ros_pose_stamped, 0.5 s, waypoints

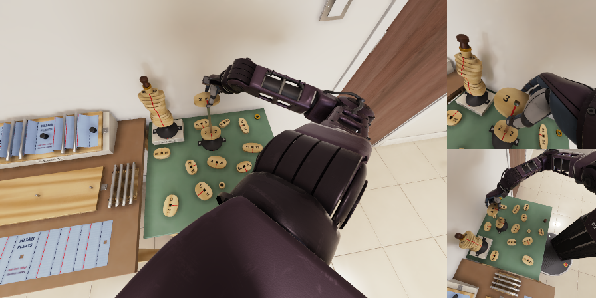R 430 -361 279, 27 33 -91, 76 -65 0, 36, tips 14 7 105, 13 72 106, 5 38 52, -9 36 47, -18 35 43. Base. Head -49 61. Camera 93 -53 731, 32 -37 -87, -76 -65 0
pose: {position: {x: 0.4303, y: -0.3610, z: 0.2793}, orientation: {x: -0.886, y: -0.410, z: -0.196, w: 0.093}}
gripper: {position: 0.0355}
thumb: {thumb_x: 0.0135, thumb_y: 0.0068, thumb_z: 0.1048}
index: {index_x: 0.0126, index_y: 0.0721, index_z: 0.1055}
middle: {middle_x: 0.0052, middle_y: 0.0377, middle_z: 0.0523}
ring: {ring_x: -0.0087, ring_y: 0.0363, ring_z: 0.0472}
little: {little_x: -0.0182, little_y: 0.0352, little_z: 0.0427}
base: {forward: 0.0000, left: 0.0000, turn_left: 0.000}
head: {pan: -0.858, tilt: 1.058}

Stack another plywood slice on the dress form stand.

pose: {position: {x: 0.4302, y: -0.3605, z: 0.2039}, orientation: {x: -0.886, y: -0.410, z: -0.196, w: 0.093}}
gripper: {position: 0.0202}
thumb: {thumb_x: 0.0145, thumb_y: 0.0219, thumb_z: 0.1038}
index: {index_x: 0.0137, index_y: 0.0568, index_z: 0.1045}
middle: {middle_x: 0.0052, middle_y: 0.0373, middle_z: 0.0527}
ring: {ring_x: -0.0088, ring_y: 0.0366, ring_z: 0.0471}
little: {little_x: -0.0178, little_y: 0.0352, little_z: 0.0426}
base: {forward: -0.0002, left: -0.0001, turn_left: 0.000}
head: {pan: -0.857, tilt: 1.058}
